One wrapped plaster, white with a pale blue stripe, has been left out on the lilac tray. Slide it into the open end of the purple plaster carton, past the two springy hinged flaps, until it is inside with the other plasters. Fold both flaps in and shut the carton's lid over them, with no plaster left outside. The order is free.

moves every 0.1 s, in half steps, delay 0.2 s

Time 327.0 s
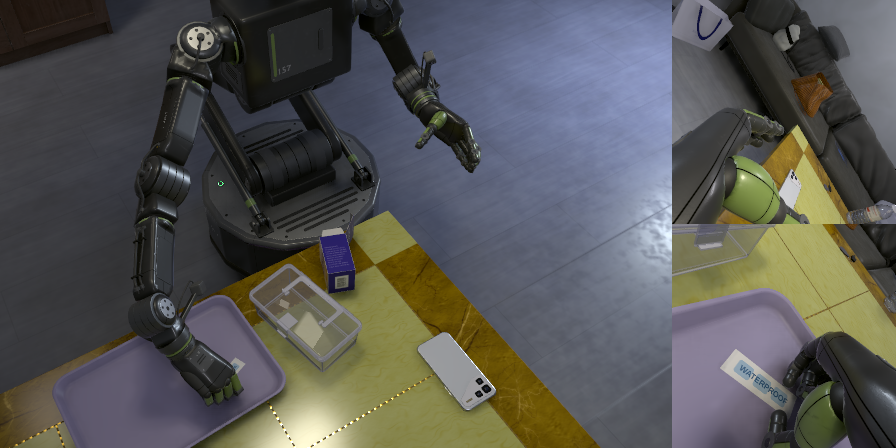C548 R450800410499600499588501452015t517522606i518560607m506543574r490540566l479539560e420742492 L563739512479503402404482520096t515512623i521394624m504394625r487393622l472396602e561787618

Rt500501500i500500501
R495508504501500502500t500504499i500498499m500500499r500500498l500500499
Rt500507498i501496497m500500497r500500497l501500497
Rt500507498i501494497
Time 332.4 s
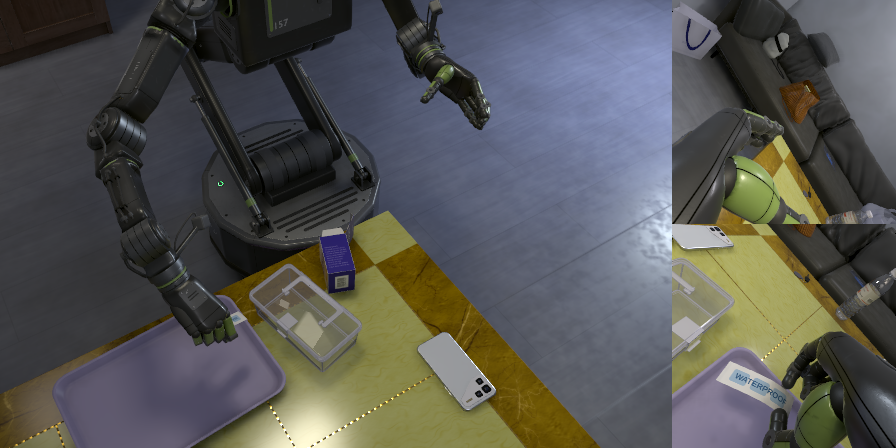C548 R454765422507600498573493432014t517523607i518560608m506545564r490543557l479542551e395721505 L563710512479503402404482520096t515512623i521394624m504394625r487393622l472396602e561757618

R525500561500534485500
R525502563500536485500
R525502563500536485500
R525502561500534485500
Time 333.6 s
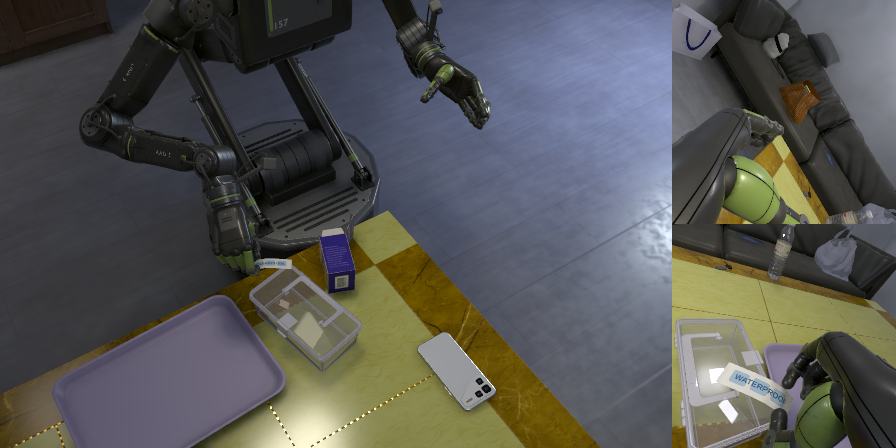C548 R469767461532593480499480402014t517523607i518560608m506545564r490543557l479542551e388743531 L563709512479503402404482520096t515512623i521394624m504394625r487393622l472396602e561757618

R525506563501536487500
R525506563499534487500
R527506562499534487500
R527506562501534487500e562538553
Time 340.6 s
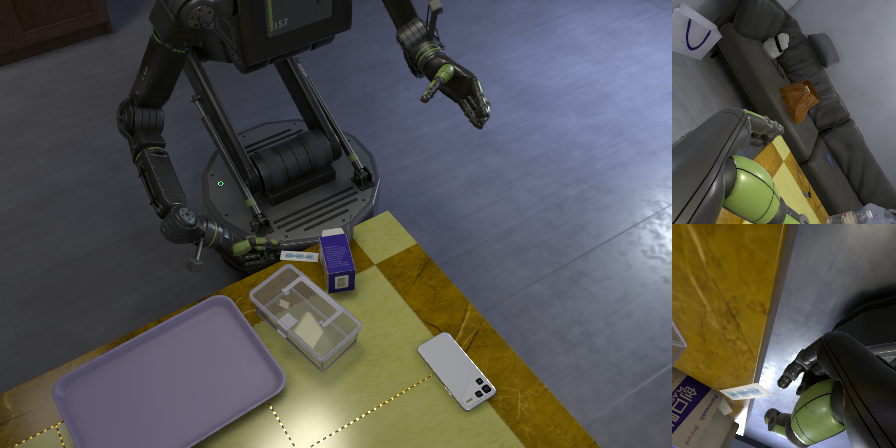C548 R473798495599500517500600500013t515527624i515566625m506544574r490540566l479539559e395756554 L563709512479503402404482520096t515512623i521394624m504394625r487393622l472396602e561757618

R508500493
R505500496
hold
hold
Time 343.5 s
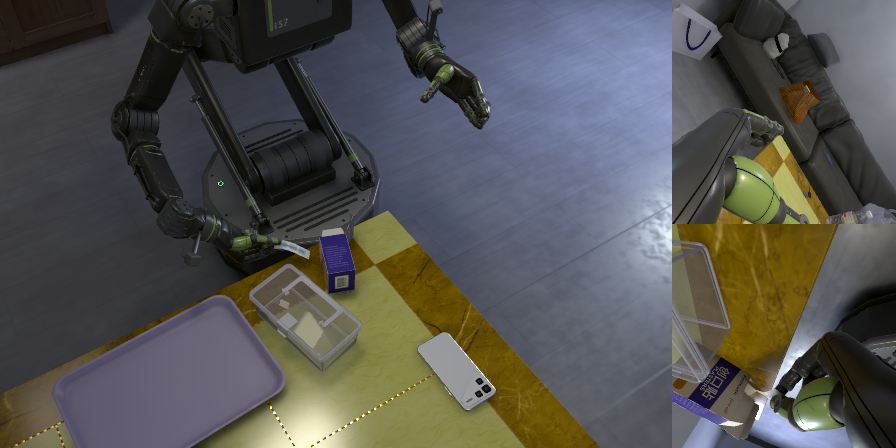C548 R473787490599500517500600500000t515543624i516553625m507544566r490540559l479540553e392753551 L563709512479503402404482520096t515512623i521394624m504394625r487393622l472396602e561757618

Rm500501498r499501499l500501499
R501498502494502502500
R501498504490504506500
R504496509486506512500r500502499l500501499
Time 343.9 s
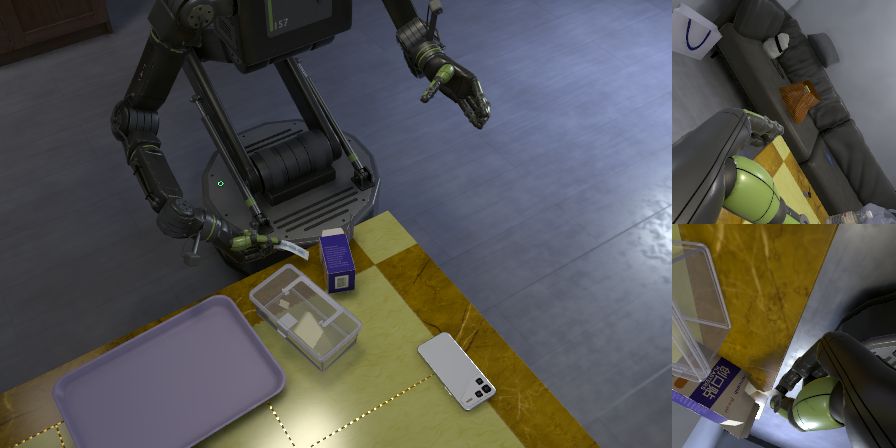C548 R473786490599500517500600500000t515543624i516553625m507545564r490541557l478541552e392753551 L563709512479503402404482520096t515512623i521394624m504394625r487393622l472396602e561757618

R504496511480508514500
R503496514478510515500
R503496514476512516500
R503496514477512518500
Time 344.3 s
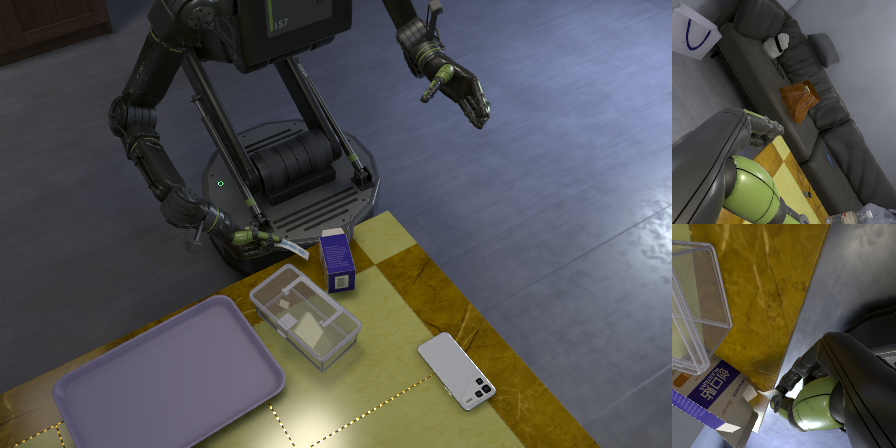C548 R474787492599511511491599487000t515543624i516553625m507545563r490543556l478542551e389753557 L563709512479503402404482520096t515512623i521394624m504394625r487393622l472396602e561757618

R506496515477510518500
R506496515476510516500
R505496513476510516500
R505496513476510516500
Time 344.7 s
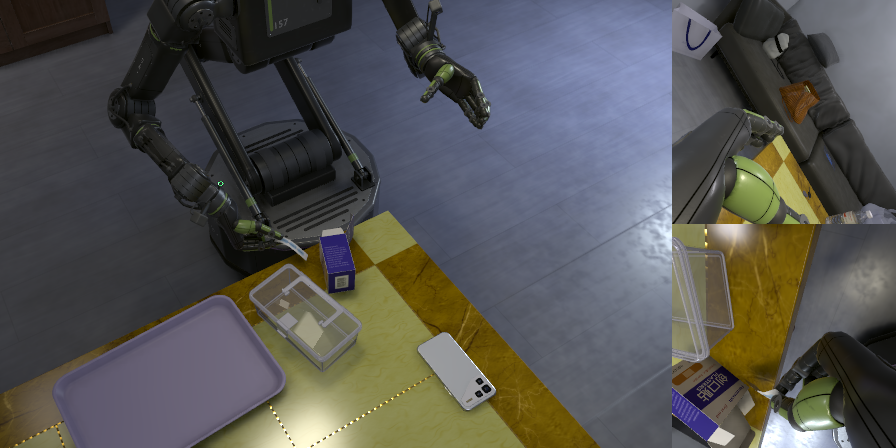C548 R474786495597524500477593471000t515543624i516553625m507545563r490543556l478542551e389753564 L563709512479503402404482520096t515512623i521394624m504394625r487393622l472396602e561757618

R506496515476510516500
R507498517477510518500
R506498515477510518500
R508498514476510516500
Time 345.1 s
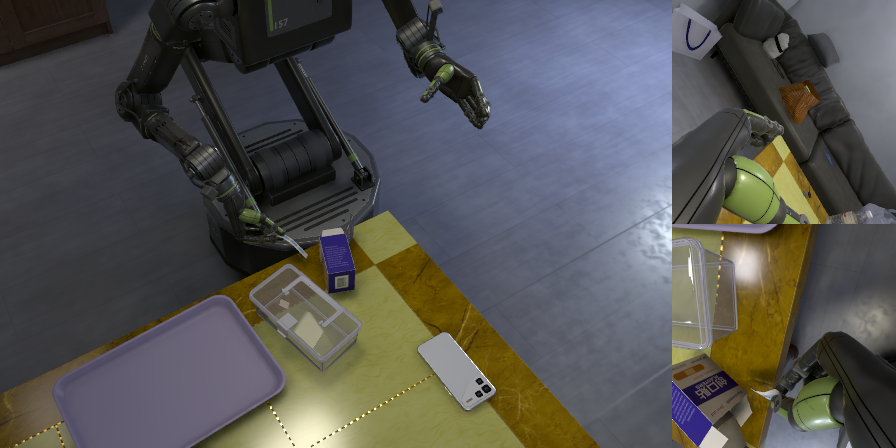C548 R475786497593534488464583458000t515543624i516553625m507545563r490543556l478542551e392755574 L563709512479503402404482520096t515512623i521394624m504394625r487393622l472396602e561757618

R510498513476510516500
R510498515477512518500e529502546
R511498517477512518500e521498537
R511500517476510516500e518498534
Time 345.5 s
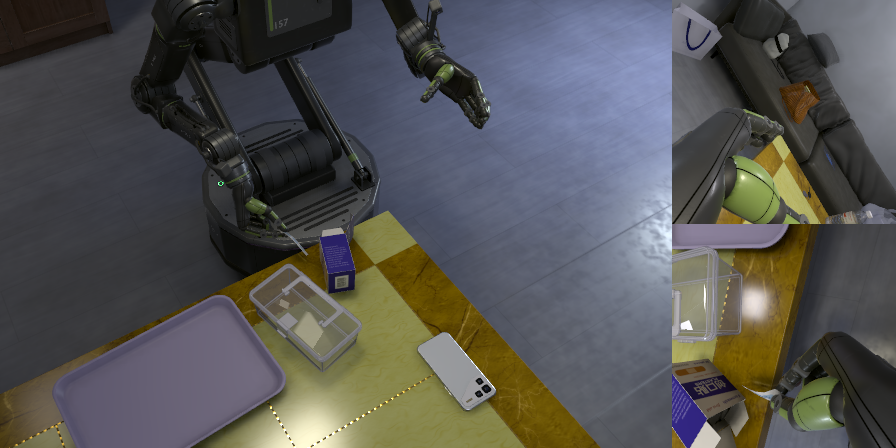C548 R476786500587542475451570447000t515543624i516553625m507545563r490543556l478542551e399756584 L563709513479503402404482520096t515512623i521394624m504394625r487393622l472396602e561757618

R513500516476510516500e522500534
R516500517476510516500e525500531
R518500519476510516500e527500530
R518502519477512518500e527500526
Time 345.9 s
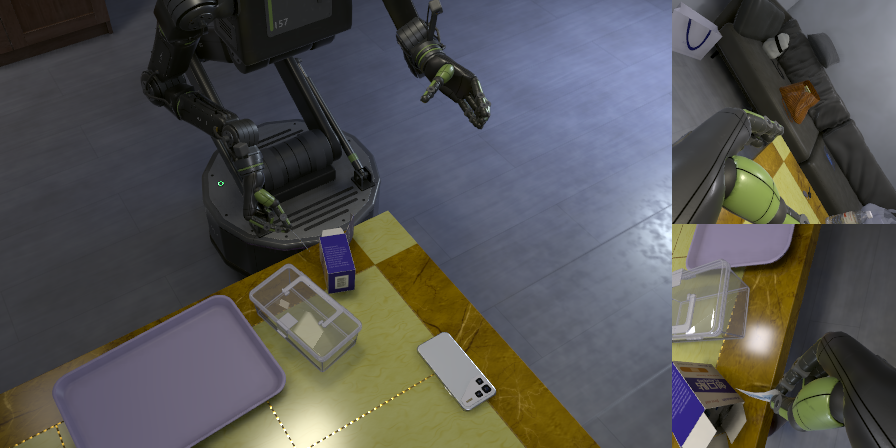C548 R478786503579547460439553441000t515543624i516553625m507545563r490543556l478542551e404756592 L563709513479503402404482520096t515512623i521394624m504394625r487393622l472396602e561757618

R518500519477512518500e527500519
R521500520476510516500e525502514
R523502519476510516500e524506506
R525502518476510516500e523508497
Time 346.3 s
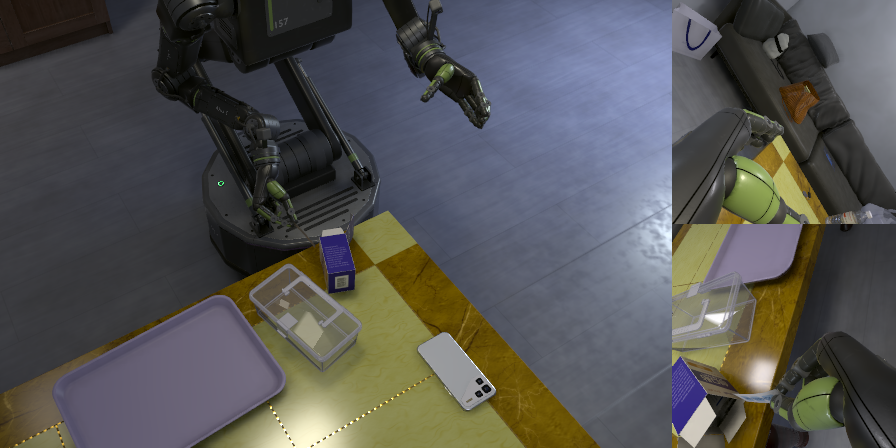C548 R482786507569548446429534439000t515543624i516553625m507545563r490543556l478542551e409756596 L563709513479503402404482520096t515512623i521394624m504394625r487393622l472396602e561757618

R525502520477510518500e523510488
R525502520477510518500e522514480
R525502518476510516500e523516476
R518502512481508512500e517512478
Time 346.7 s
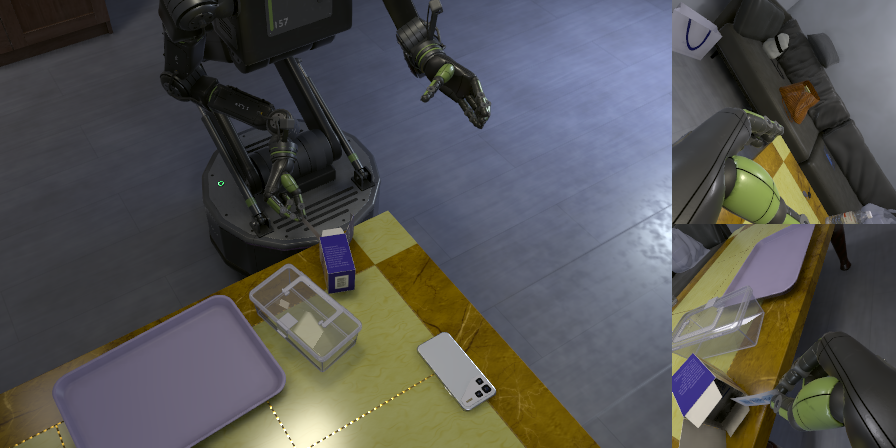C548 R487786511559545433421514440000t515543624i516553625m507545563r490543556l478542551e414758594 L563709513479503402404482520096t515512623i521394624m504394625r487393622l472396602e561757618

R512500508488504507500e512508482
R506500504495502504500e505504491
hold
R500500500500500500500
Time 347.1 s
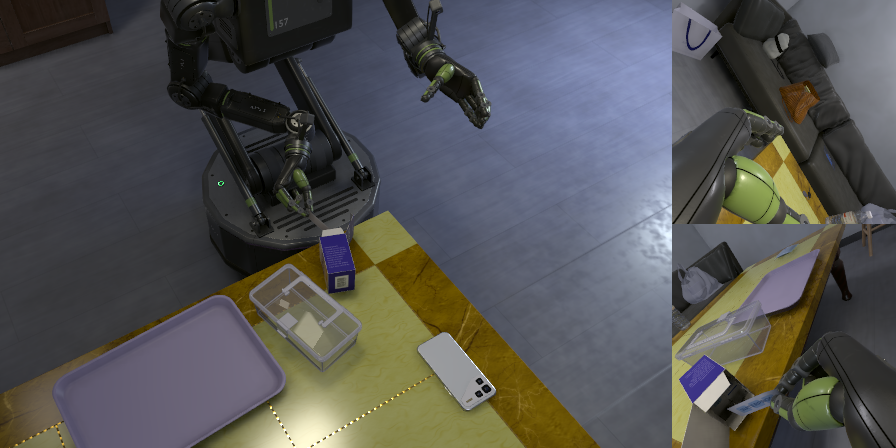C548 R490786514552541425418501443000t515543624i516553625m507545563r490543556l478542551e417760590 L563709513479503402404482520096t515512623i521394624m504394625r487393622l472396602e561757618

hold
hold
R501500497
hold
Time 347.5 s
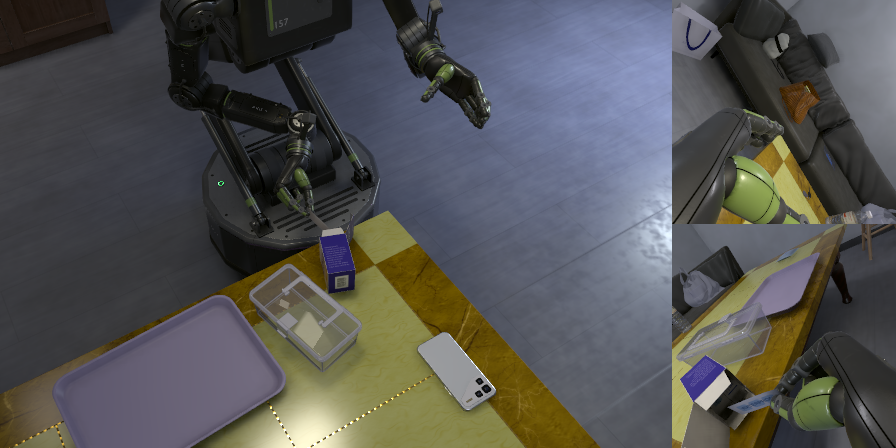C548 R490786514552540425418500443000t515543624i516553625m507545563r490543556l478542551e417760590 L563709513479503402404482520096t515512623i521394624m504394625r487393622l472396602e561757618

R503500492501500497500
R507500484502502495500
R514502475504504490500
R517504467507506486500
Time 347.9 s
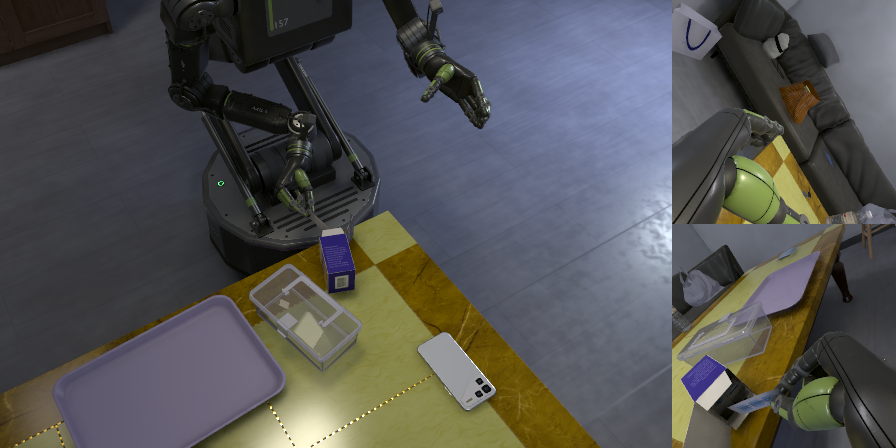C548 R491786512552540425417502444000t515543624i516553625m507545563r490543556l478542551e418761590 L563709513479503402404482520096t515512623i521394624m504394625r487393622l472396602e561757618

R519504462509508484500
R520504464507510484500e532510477
R521502466506510487500e528512463
R520502468506510487500e526510462
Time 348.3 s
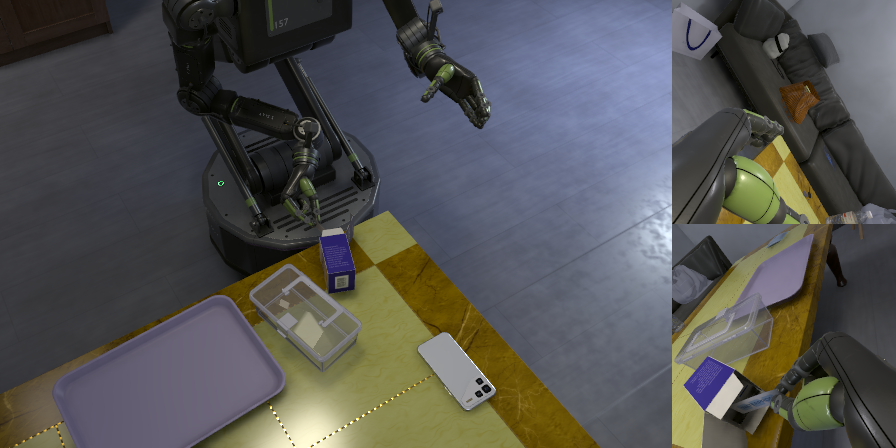C548 R495787505552538423415514449000t515543624i516553625m507545563r490543556l478542551e424763586 L563709513479503402404482520096t515512623i521394624m504394625r487393622l472396602e561757618

R519502471506510487500e527508470
R517502474504508490500e526506474
R514502477503508492500e522504474
R513502478504508494500e521504472
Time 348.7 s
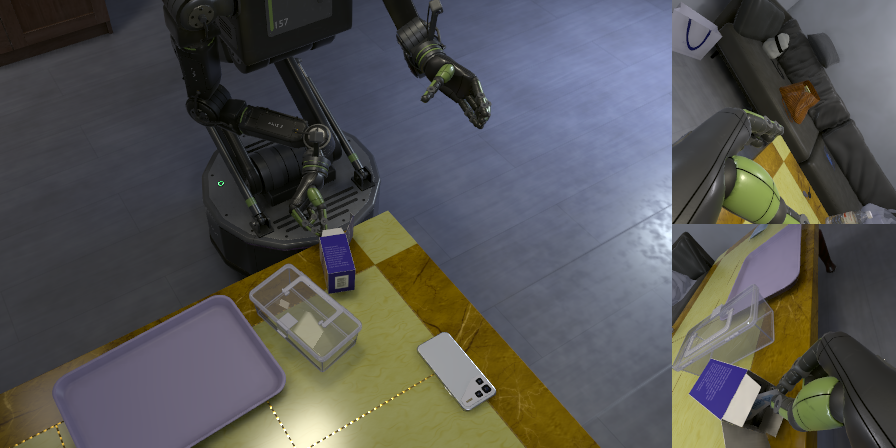C548 R499788499550536421413523456000t515543624i516553625m507545563r490543556l478542551e430765579 L563710513479503402404482520096t515512623i521394624m504394625r487393622l472396602e561757618

R513500478504508494500e522502478
R513502480503506492500e525502488
R512502482501506493500e525500497
R509502486e523498504
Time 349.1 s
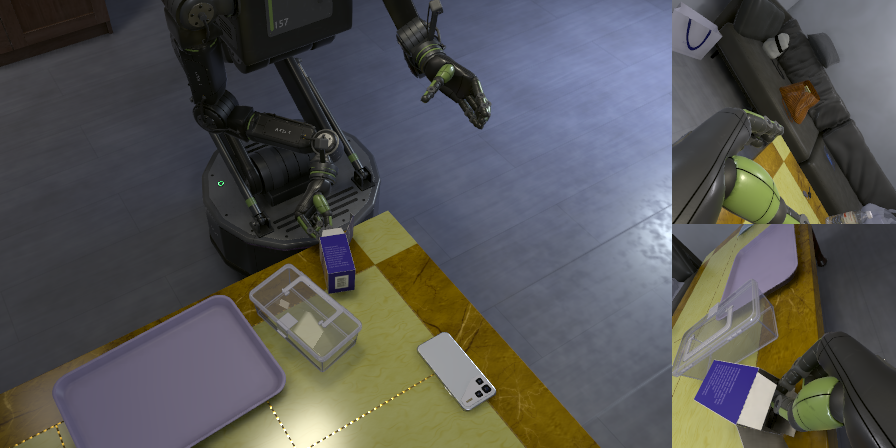C548 R502788494547535419412529461000t515543624i516553625m507545563r490543556l478542551e435765575 L563709512479503402404482520096t515512623i521394624m504394625r487393622l472396602e561757618

R505500491501502497500
R501500497502502499500
hold
R499498498
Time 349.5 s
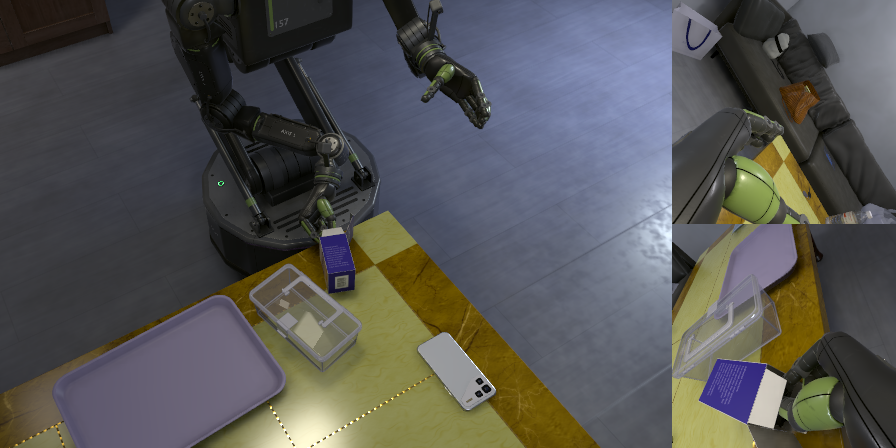C548 R503789492546535418412531464000t515543624i516553625m507545563r490543556l478542551e438765575 L563709513479503402404482520096t515512623i521394624m504394625r487393622l472396602e561757618

Rt503513495
hold
hold
hold
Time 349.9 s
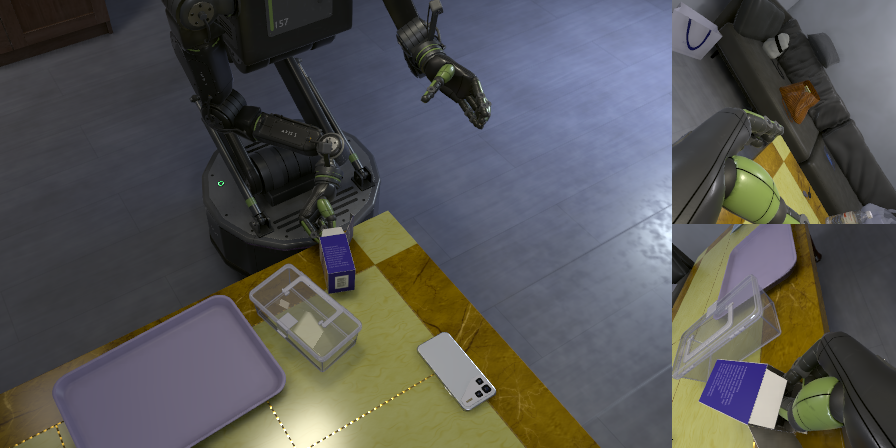C548 R503789492546535418412531464000t515543624i516553625m507545563r490543556l478542551e438765575 L563709513479503402404482520096t515512623i521394624m504394625r487393622l472396602e561757618

hold
hold
hold
hold
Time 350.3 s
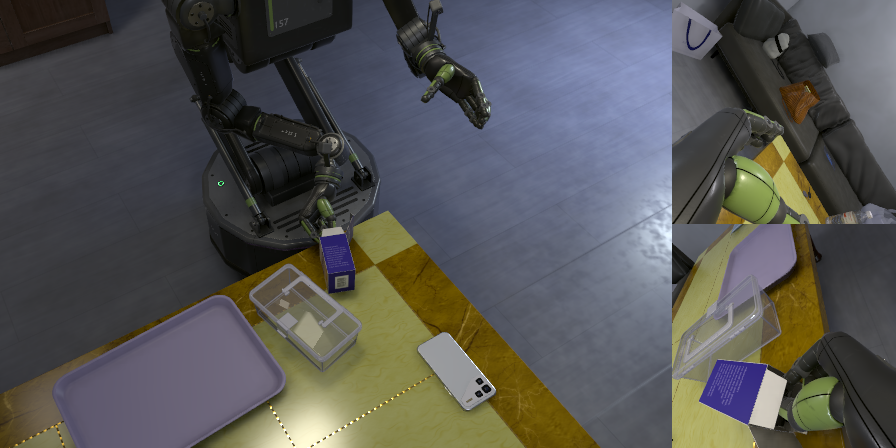C548 R503789492546535418412531464000t515543624i516553625m507545563r490543556l478542551e438765575 L563709513479503402404482520096t515512623i521394624m504394625r487393622l472396602e561757618

hold
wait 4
R502500499t501507498i501494498
R504500500t499500500i500499500
Rt500498500i500502500
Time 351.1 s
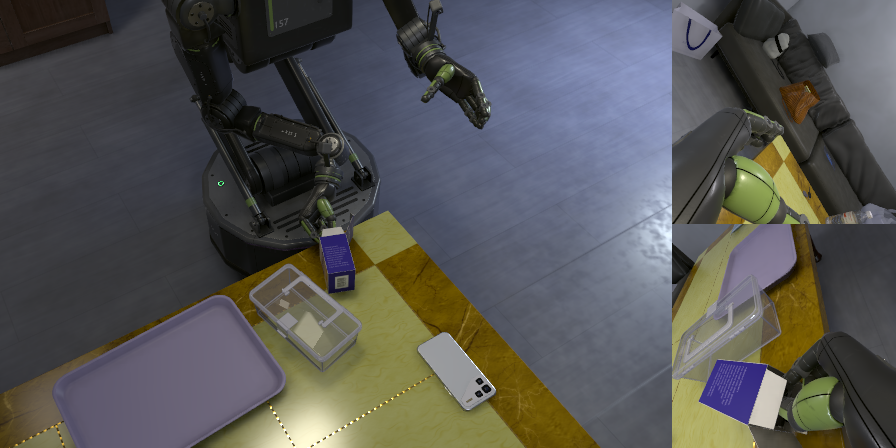C548 R503789492546535418412531464000t515543624i516553625m507545563r490543556l478542551e438765575 L563709513479503402404482520096t515512623i521394624m504394625r487393622l472396602e561757618

Rt500496500i499504500
hold
hold
Rt500497500i500501500m500500503r500499502l500499501
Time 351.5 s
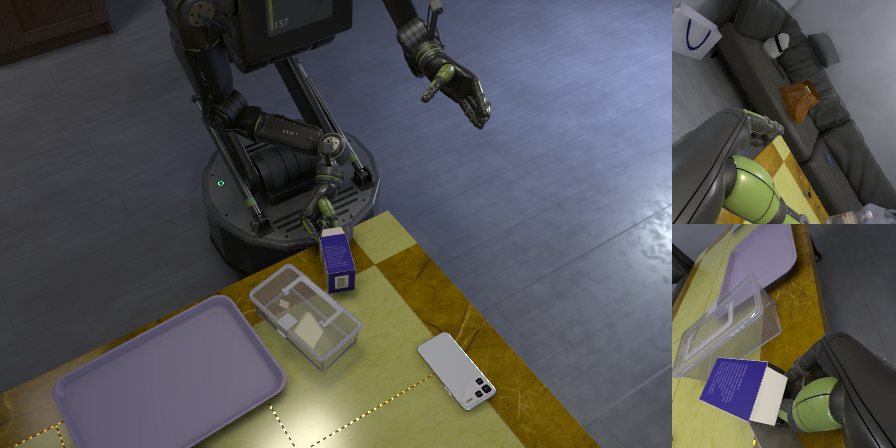C548 R504789492546535418412531464000t515540624i516556625m507545563r490543556l478542551e439765575 L563709513479503402404482520096t515512623i521394624m504394625r487393622l472396602e561757618

Rt500497500i500501500m500499506r500498506l501498505
Rm500499504r500498504l500498504
Rm500499506r500498507l501498506
Ri500501500m500499505
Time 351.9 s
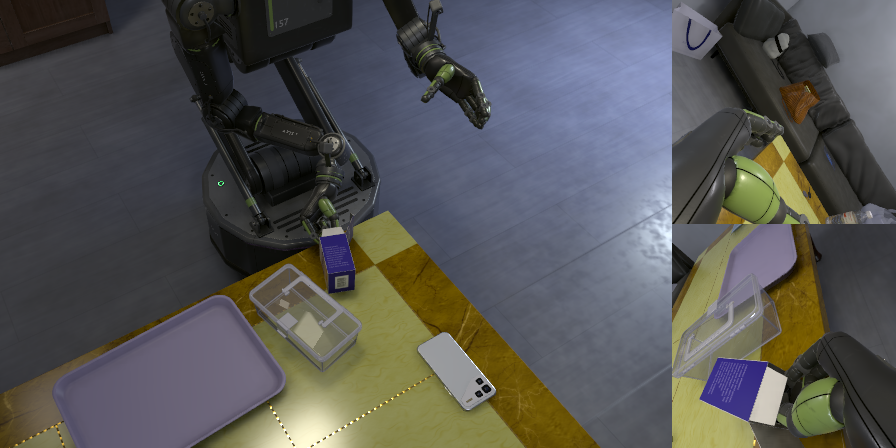C548 R504789492546535418412531464000t515536624i516558625m507544567r490542559l478541553e439765575 L563709513479503402404482520096t515512623i521394624m504394625r487393622l472396602e561757618

Rm500500505r500499505l501499504
Rr500500502
Rm500500502
hold
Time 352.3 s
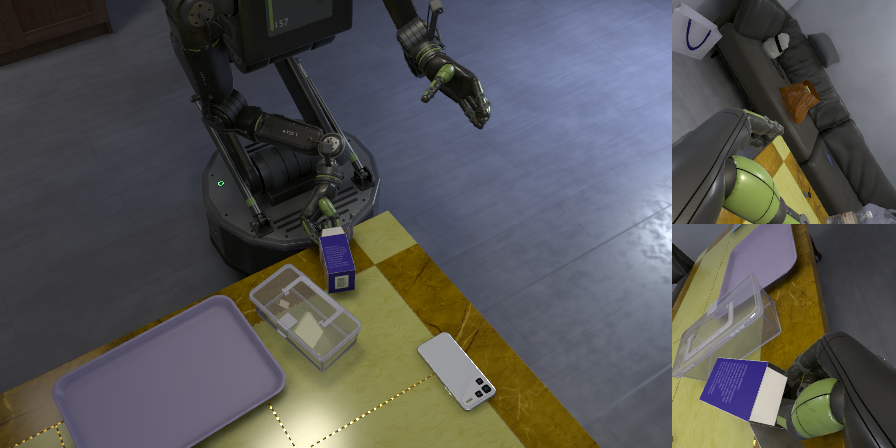C548 R504789492546535418412531464000t515536624i516559625m507544573r490540565l479539559e439765575 L563709513479503402404482520096t515512623i521394624m504394625r487393622l472396602e561757618

hold
hold
R495498504501498502500
R493498509500498504500e484502498
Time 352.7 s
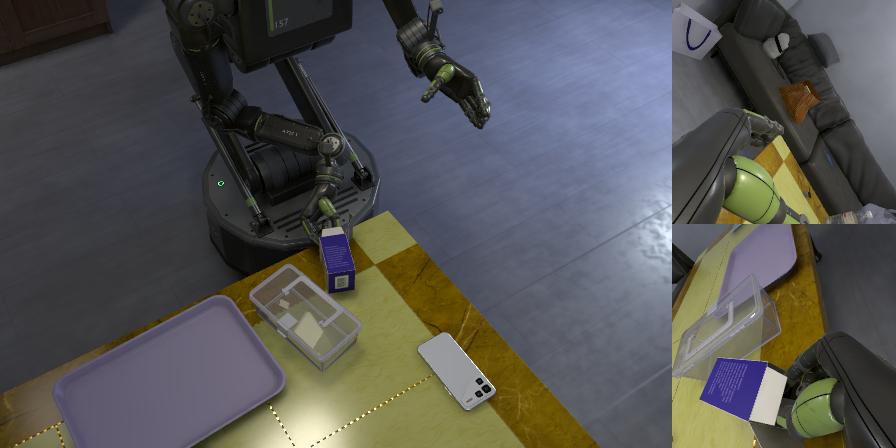C548 R504789492546535418412531464000t515536624i516559625m507543574r490540566l479539559e439765575 L563709513479503402404482520096t515512623i521394624m504394625r487393622l472396602e561757618

R489500515501496508500e478502494
R488500520502494510500e474502493
R484500526501492514500e468502491
R483500528502492521500e469502487
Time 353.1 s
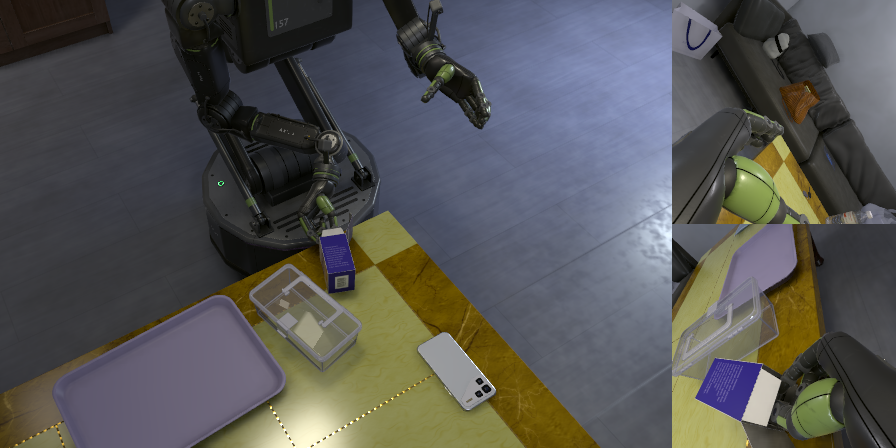C548 R501789496546538420412526461000t515536624i516559625m507543574r490540566l479539559e435765574 L563709512479503402404482520096t515512623i521394624m504394625r487393622l472396602e561757618

R481500529503492525500e474500493
R483500528503492525500e479500502
R487500522501492519500e485500506
R493500514501496513500
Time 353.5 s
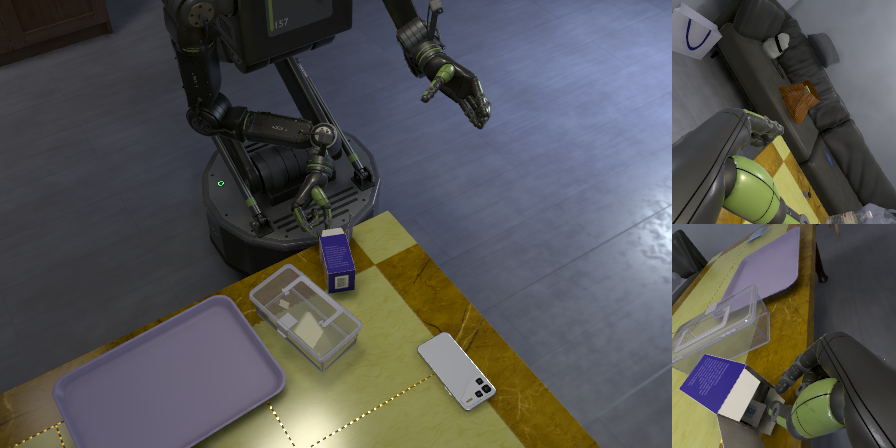C548 R498789502544547424411512456000t515536624i516559625m507543574r490540566l479539559e429765573 L563709513479503402404482520096t515512623i521394624m504394625r487393622l472396602e561757618

R496500506500498506500
hold
hold
hold
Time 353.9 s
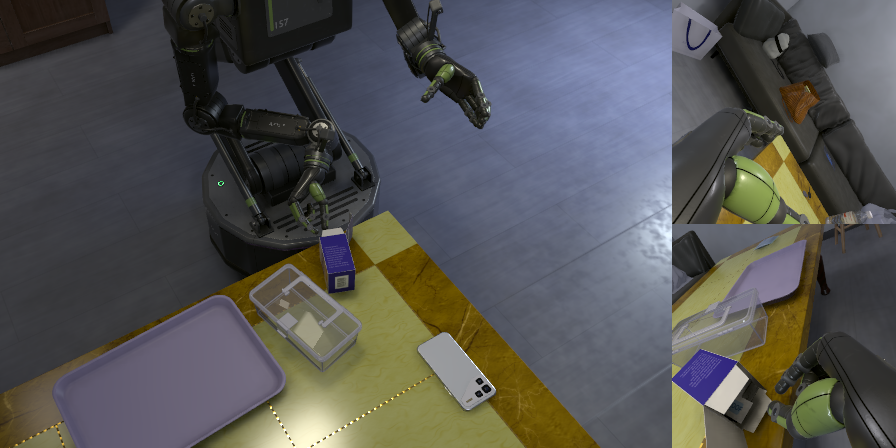C548 R496789504543550425412507454000t515536624i516559625m507543574r490540566l479539559e427765574 L563709513479503402404482520096t515512623i521394624m504394625r487393622l472396602e561757618

R506502493503502503500
R514504486507506508500
R522508478509508512500
R526512474512510514500e554500468
R524510473512510513500e548498453
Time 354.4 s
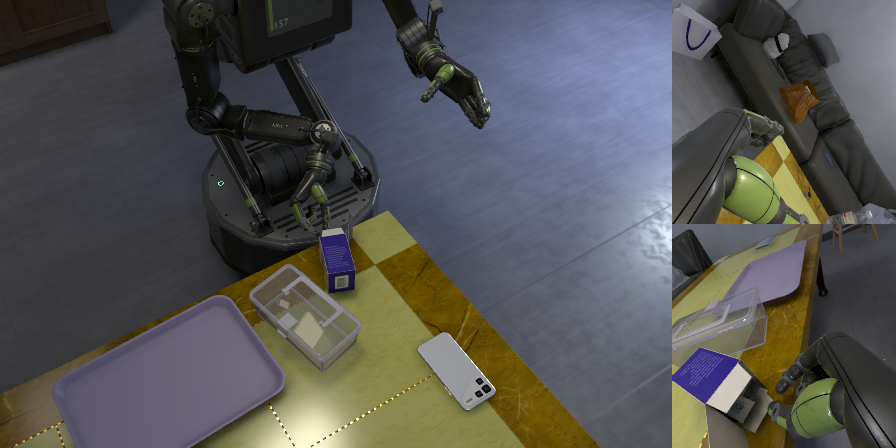C548 R498790502539554425410505457000t515536624i516559625m507543574r490540566l479539559e433765573 L563709513479503402404482520096t515512623i521394624m504394625r487393622l472396602e561757618

R521506472510510509500e539496452
R514502475507508506500e529496460
R509498479505506502500e522496468
R506498483503506501500e515496473
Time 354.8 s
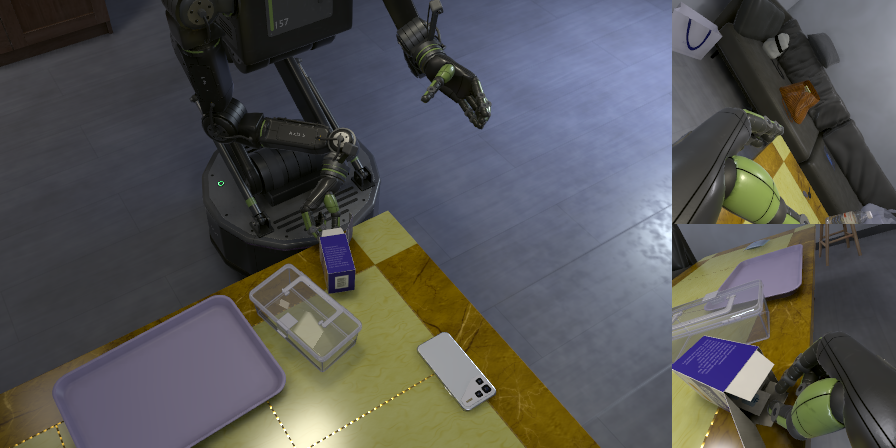C548 R503793497529562427407500463000t515536624i516559625m507543574r490540566l479539559e442765563 L563709512479503402404482520096t515512623i521394624m504394625r487393622l472396602e561757618

R503500486503504501500e510498477
R503500486503504501500e508498477
R503498490e505496481
R497494503500500500500e493500494
